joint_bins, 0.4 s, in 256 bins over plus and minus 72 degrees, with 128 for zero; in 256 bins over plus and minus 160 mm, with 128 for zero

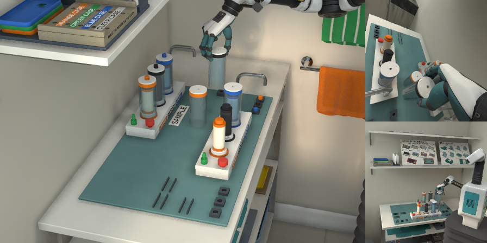R joints 14 60 94 64 -69 -7, 483 -507 1062, 1 0 -100, 98 18 1, 50, tips 15 13 125, 25 78 125, 6 78 125, -10 41 58, -22 41 53. Torso joints 456. Base. Camera 1284 1123 1889, -33 -79 -51, -92 39 -1

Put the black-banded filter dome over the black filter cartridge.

148 122 135 142 101 108 94 128 128 128 128 128 128 128 128 128 128 129 127 128 129 127 128 128 128 128
